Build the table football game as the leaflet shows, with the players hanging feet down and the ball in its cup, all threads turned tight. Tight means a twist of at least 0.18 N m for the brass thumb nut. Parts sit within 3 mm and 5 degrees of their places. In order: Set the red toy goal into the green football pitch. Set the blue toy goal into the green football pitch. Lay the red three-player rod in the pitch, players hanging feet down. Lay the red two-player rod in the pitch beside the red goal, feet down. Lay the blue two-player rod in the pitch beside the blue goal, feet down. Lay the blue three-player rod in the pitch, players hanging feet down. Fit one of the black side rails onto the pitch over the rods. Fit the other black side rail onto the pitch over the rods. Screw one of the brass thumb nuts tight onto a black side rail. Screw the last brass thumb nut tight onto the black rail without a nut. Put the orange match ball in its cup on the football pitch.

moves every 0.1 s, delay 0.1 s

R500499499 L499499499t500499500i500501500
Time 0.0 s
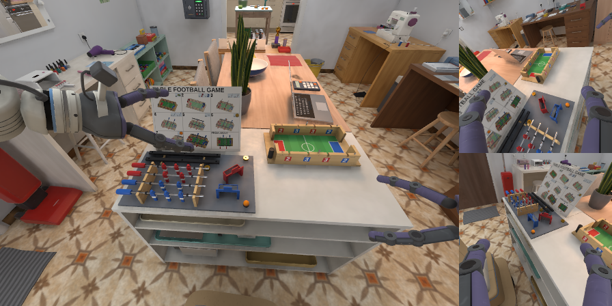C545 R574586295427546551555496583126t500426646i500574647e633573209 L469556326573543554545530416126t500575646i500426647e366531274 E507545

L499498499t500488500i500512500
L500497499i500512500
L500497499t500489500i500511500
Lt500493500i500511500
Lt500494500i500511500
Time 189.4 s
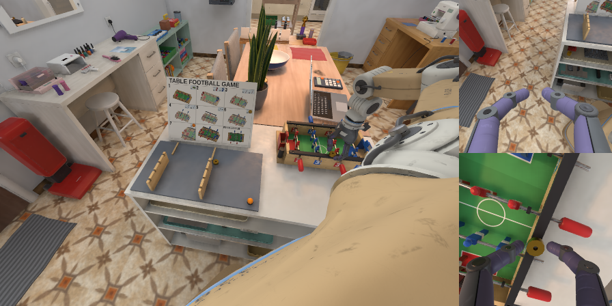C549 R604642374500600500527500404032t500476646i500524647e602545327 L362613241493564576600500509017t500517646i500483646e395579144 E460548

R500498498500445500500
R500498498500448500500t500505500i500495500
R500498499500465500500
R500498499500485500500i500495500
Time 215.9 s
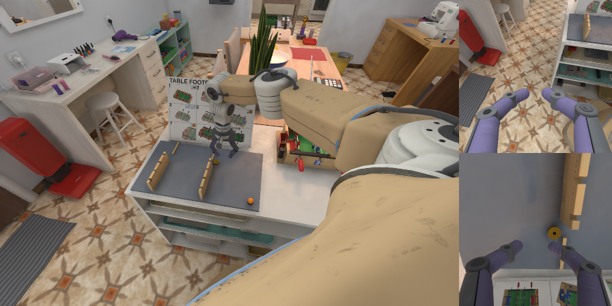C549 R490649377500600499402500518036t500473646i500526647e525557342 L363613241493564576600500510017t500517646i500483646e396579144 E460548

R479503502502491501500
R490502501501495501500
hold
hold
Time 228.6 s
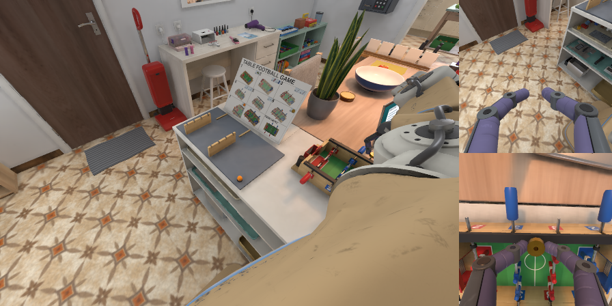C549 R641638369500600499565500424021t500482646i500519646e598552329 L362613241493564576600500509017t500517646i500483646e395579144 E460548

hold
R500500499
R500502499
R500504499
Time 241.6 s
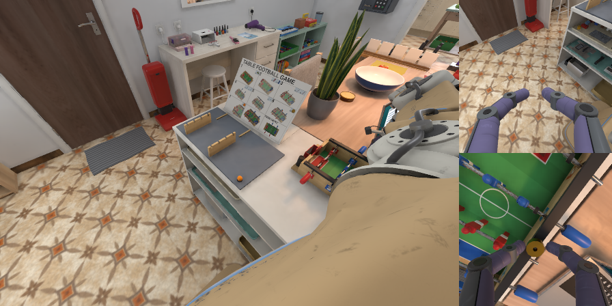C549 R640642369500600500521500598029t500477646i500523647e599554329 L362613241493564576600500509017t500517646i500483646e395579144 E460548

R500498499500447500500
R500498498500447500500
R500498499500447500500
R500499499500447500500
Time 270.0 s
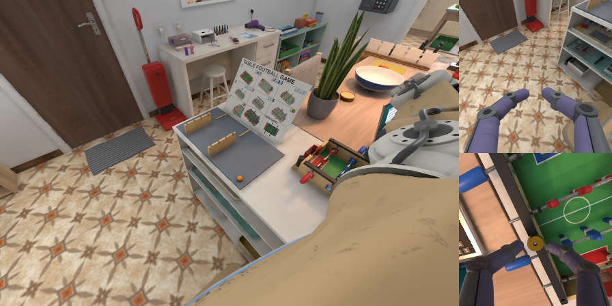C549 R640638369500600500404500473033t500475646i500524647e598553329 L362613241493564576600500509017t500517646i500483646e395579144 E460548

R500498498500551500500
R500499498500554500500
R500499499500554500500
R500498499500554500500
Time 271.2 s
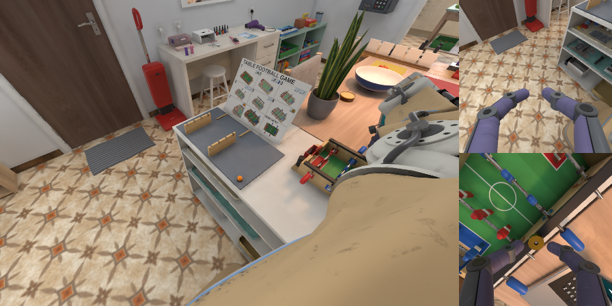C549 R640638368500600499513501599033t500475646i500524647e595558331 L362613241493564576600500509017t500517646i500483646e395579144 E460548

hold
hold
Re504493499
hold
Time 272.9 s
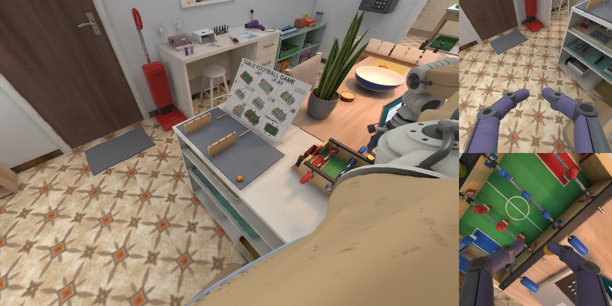C549 R632631362501600500513500599033t500475646i500524647e610540317 L362613241493564576600500509017t500517646i500483646e395579144 E460548

B503504483
B505507469
B508509458
R500498498 B510512447
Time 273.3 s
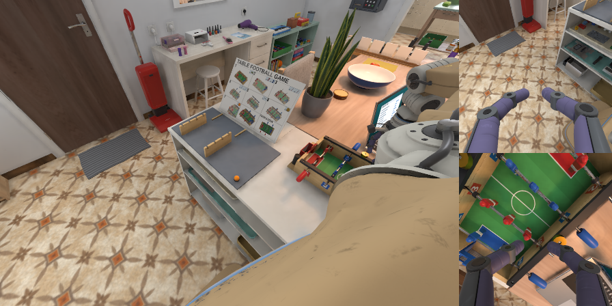C549 R632632362500600500513500599033t500475646i500524647e610540317 L362613241493564576600500509017t500517646i500483646e395579144 E460548

B512514439
B513515431
B514516424
B515516422
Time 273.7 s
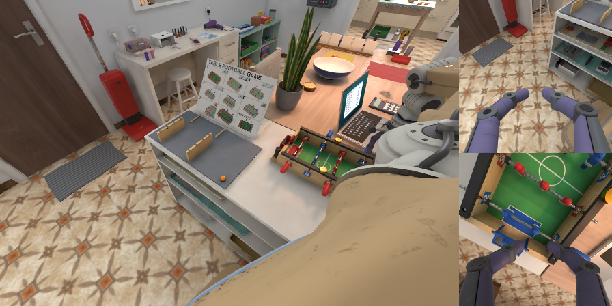C548 R633632362500600500513500599033t500475646i500524647e610540317 L362613241493564576600500509017t500517646i500483646e395579144 E460548

B515517423
B514517424
B514516427
B513514431
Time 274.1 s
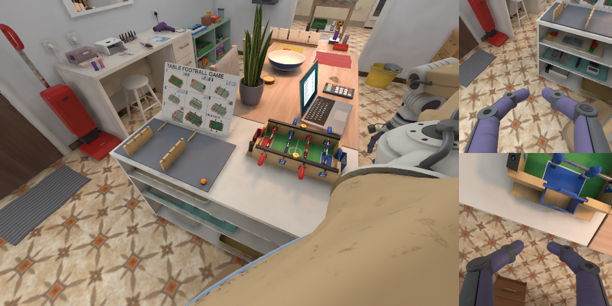C549 R633632362500600500513500599033t500475646i500524647e610540317 L362613241493565576600500509017t500517646i500483646e395579144 E460548

B512513438
B509511450
B507509461
B505506473
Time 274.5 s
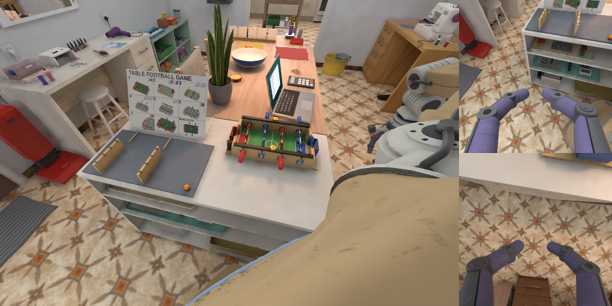C549 R633631362500600500513500599033t500475646i500524647e610540317 L362613241493565576600500509017t500517646i500483646e395579144 E460548

B503503485
hold
hold
hold
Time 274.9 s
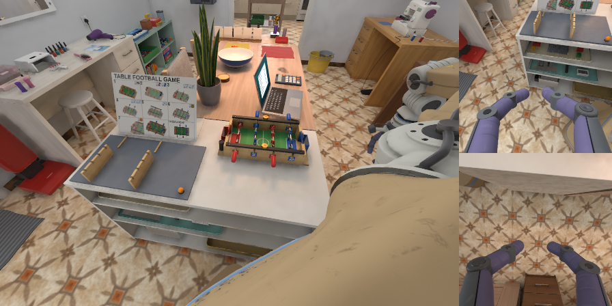C549 R633631362500600500513500599033t500475646i500524647e610540317 L362613241493564576600500509017t500517646i500483646e395579144 E460548

hold
hold
R496493495
R492488491
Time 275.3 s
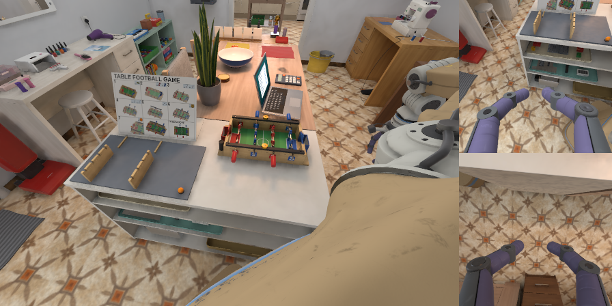C549 R632631362500600500513500599033t500475646i500524647e610540317 L362613241493564576600500509017t500517646i500483646e395579144 E460548

R489484487
R487482485
R488482486e508486482
R490485489e504485488
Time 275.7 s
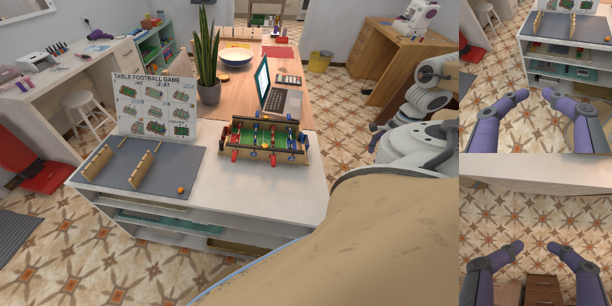C548 R627625357501600501513499599033t500475646i500524647e614536309 L362613241493564576600500509017t500517646i500483646e395579144 E460548

R494492493
hold
hold
hold
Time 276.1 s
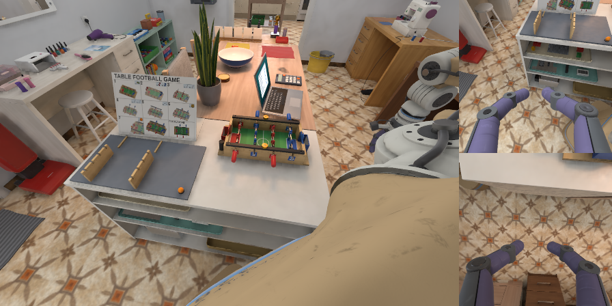C548 R626622355501600500513500599033t500475646i500524647e616532306 L362613241493564576600500509017t500517646i500483646e395579144 E460548

hold
R500498499
R491500504500495500500
R467504516500484499500
R434508529501470499500
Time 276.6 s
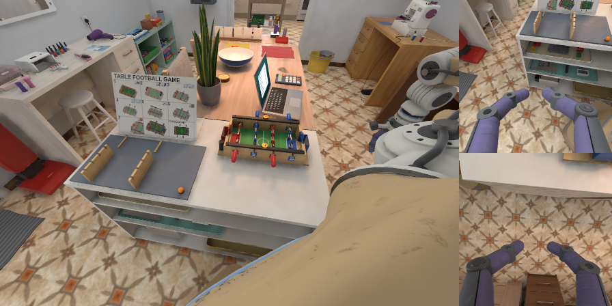C548 R624623356500600500510500600033t500475646i500524647e615532307 L362612241493564576600500509017t500517646i500483646e395579144 E460548

R402511535503456499500
R377511531506447500500
R368506518510446502500
R371499504513448505500
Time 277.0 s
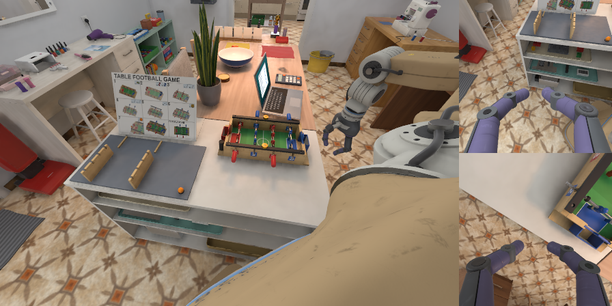C549 R586627369501600505453496588033t500475646i500524647e607539321 L362613241493565576600500510017t500517646i500483646e395579144 E460548

R391493493513457506500
R419491489511469506500e477519518 Le500500501
R456493491506483505500
R485498496
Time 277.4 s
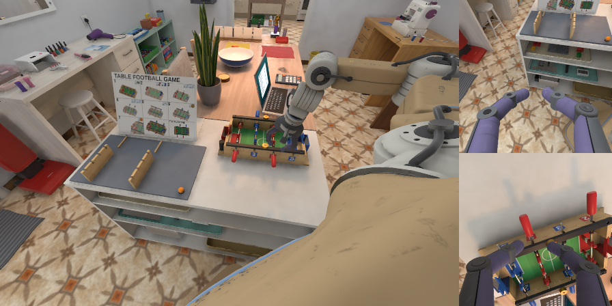C549 R539626368487597519411480541033t500475646i500524647e595548333 L362613241493564576600500509017t500517646i500483646e396579144 E460548

hold
R502499499500500501500
hold
R500499499
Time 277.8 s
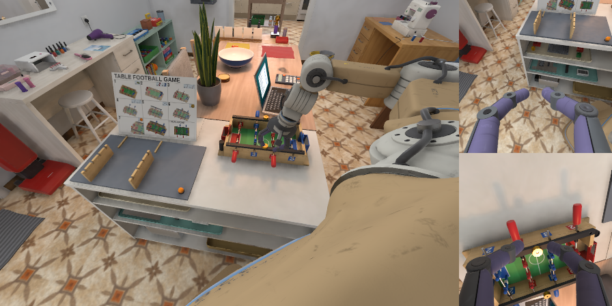C549 R535626367483597519409477536033t500475646i500524647e594549333 L362613241493564576600500509017t500517646i500483646e396579144 E460548

R494500501501500501500
R480501503503500504500
R461502505505500509500
R441502505507500514500
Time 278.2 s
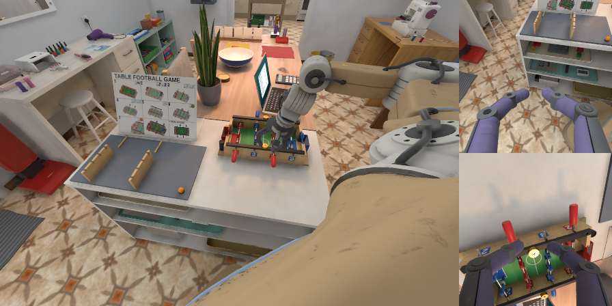C549 R531626368481596521410474535033t500475646i500524647e593550334 L362613241493564576600500509017t500517646i500483646e395579144 E460548

R426500503508502518500e473528510
R413496499508506523500e468537508
R405491493506510527500e464542504
R404485486502514531500e460545498
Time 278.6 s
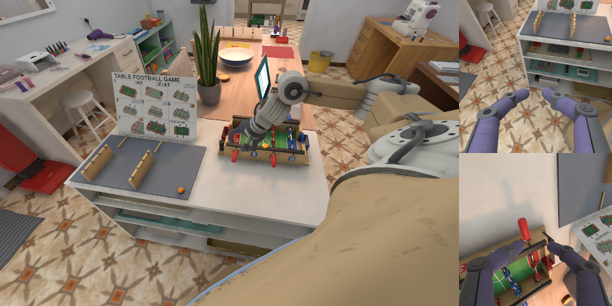C549 R501626370459586531421450534033t500475646i500524647e582561338 L362613241493564576600500509017t500517646i500483646e396579144 E460548

R409480481498520533500e457549491
R421478478492526532500e456551484
R438479477486530531500e456551475
R454485476479534528500e457549467
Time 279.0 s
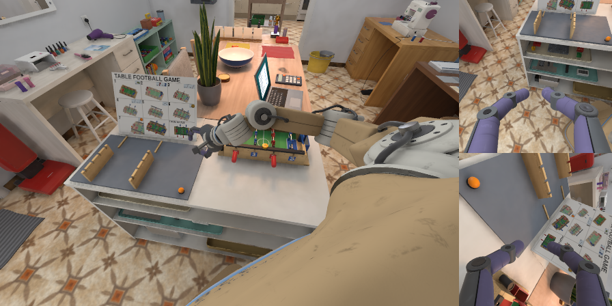C549 R462619363437564544461425553033t500475646i500524647e564581336 L362613241493564576600500509017t500517646i500483646e396579144 E460548

R471494476474535523500e460544461
R484503474471536519500e463537458
R494511470469534514500
R500516467468530510500
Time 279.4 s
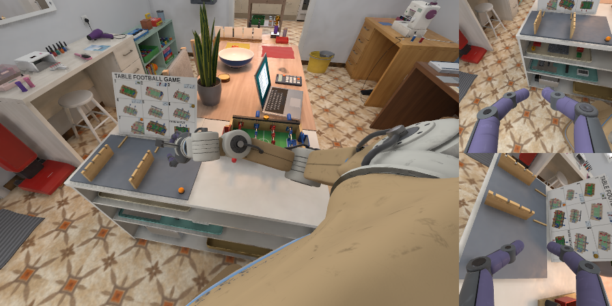C549 R448617354441561553520447582033t500475646i500524647e547600319 L362613241493564576600500509017t500517646i500483646e396579144 E460548

R503518466469526506500
R505517467473521503500
R504513471478516502500
R503508479485511501500
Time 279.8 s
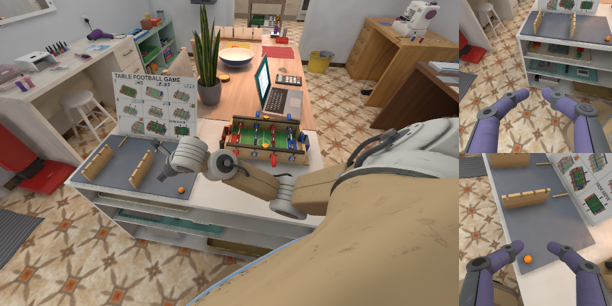C548 R448625340453578543555488583033t500475646i500524647e536608303 L363613241493564576600500509017t500517646i500483646e396579144 E460548

R503504488492506500500e495500495
hold
hold
hold
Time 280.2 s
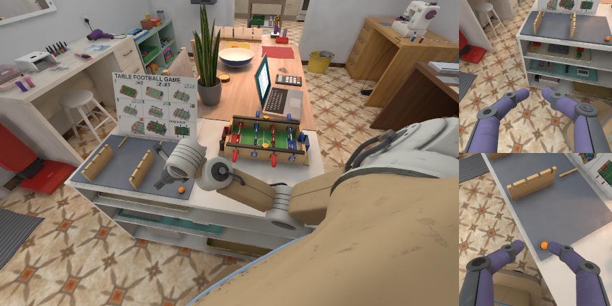C548 R449628333457583536564500577033t500475646i500524647e534609299 L363613241493564576600500509017t500517646i500483646e396579144 E460548

R501499500500500500500
hold
R502501501
R502509503
R503518507
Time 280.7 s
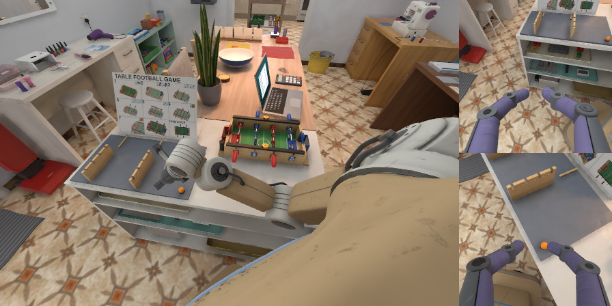C548 R449628334457583536564500577033t500475646i500524647e534609299 L363613241493564576600500509017t500517646i500483646e396579144 E460548

R504528510
R504534512
R504536512
R504532511
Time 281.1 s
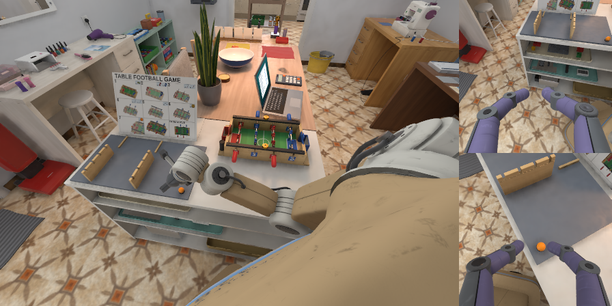C548 R450639338457583535564500577033t500475646i500524647e537611296 L363613241493564576600500509017t500517646i500483646e396579144 E460548

R504524507
R503515504
R502507501
R501501500
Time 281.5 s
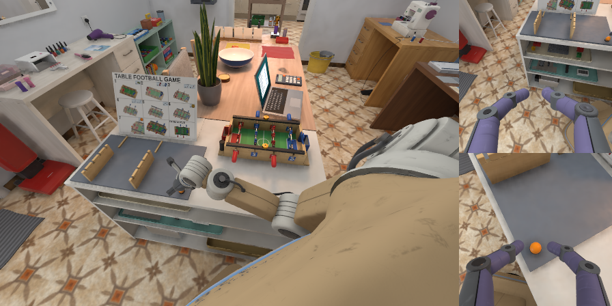C548 R451651341457583535564500577033t500475646i500524647e538611294 L363613241493564576600500509017t500517646i500483646e396579144 E460548

hold
hold
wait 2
R502499501
R503499501
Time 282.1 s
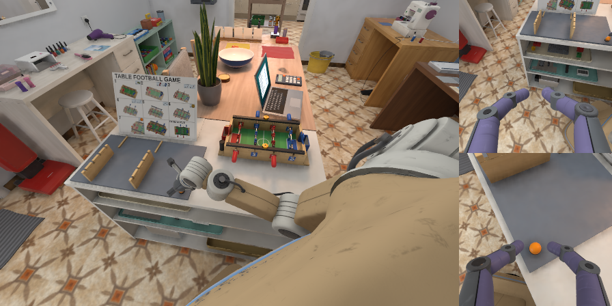C548 R451651341457583536564500577033t500475646i500524647e538611294 L363613241493564576600500509017t500517646i500483646e396579144 E460548

hold
hold
hold
R501504500
R501510500
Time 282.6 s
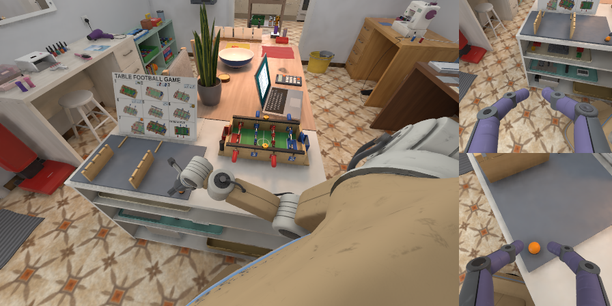C548 R451651341457583536564500577033t500475646i500524647e538611293 L363613241493564576600500509017t500517646i500483646e396579144 E460548

R500514500
R501515500
R501514500
R501512499
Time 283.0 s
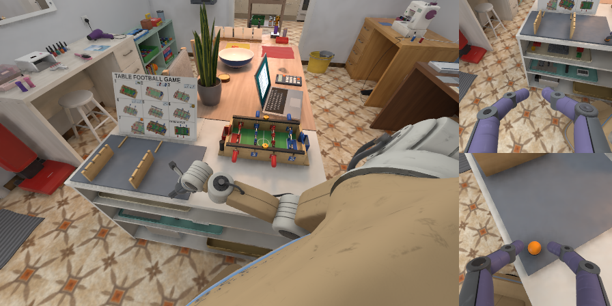C548 R451657342457583536564500577033t500475646i500524647e538612293 L363613241493564576600500509017t500517646i500483646e396579144 E460548

R501507499
hold
hold
Rt500505500i500495500
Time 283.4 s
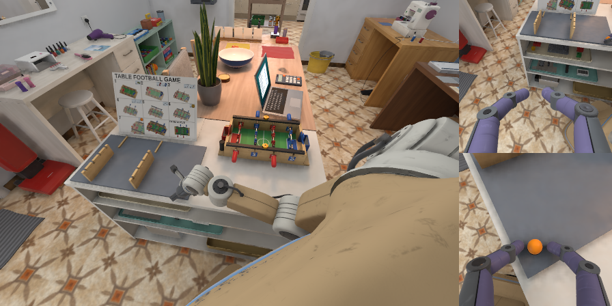C548 R451661341457583536564500577033t500475646i500524647e538612293 L363613241493564576600500509017t500517646i500483646e396579144 E460548

hold
Rt500505500i500495500
Rt500505500i500495500
Rt500505500i500495500
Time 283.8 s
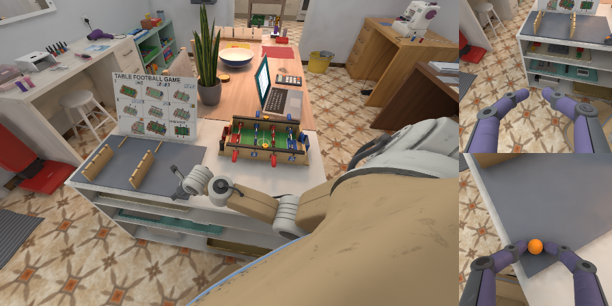C548 R451661341457583536564500577023t500481646i500520647e538612293 L363613241493564576600500509017t500517646i500483646e396579144 E460548

Rt500505500i500495500
Rt500502499i500496498
Rt500506497i500490496
Rt500510495i500484493
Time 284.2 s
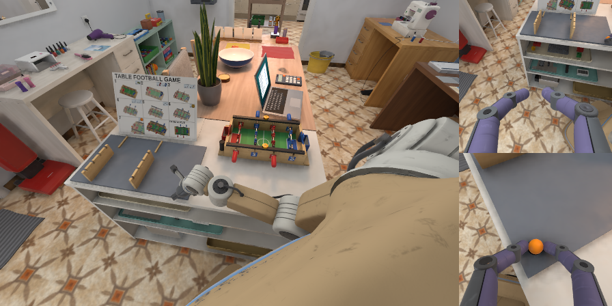C548 R451661341457583536564500577019t500482647i500518647e538612293 L363613241493564576600500509017t500517646i500483646e396579144 E460548

Rt500511496
Rt500511496i500484494
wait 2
R505493505500499500500
R509487512500497500500
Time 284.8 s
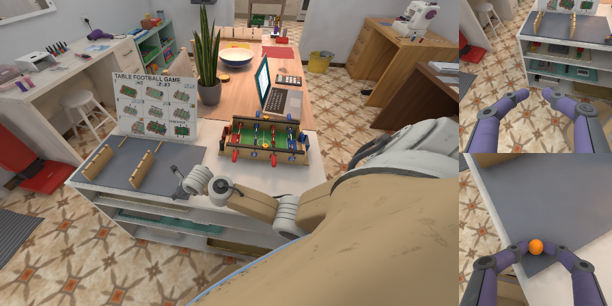C548 R451660341457583536564500577017t500484646i500517646e538612293 L363613241493564576600500509017t500517646i500483646e396579144 E460548

R517484524500493500500
R524485535500491500500
R529487542500489500500e488496506
R531487545500488500500e483492516
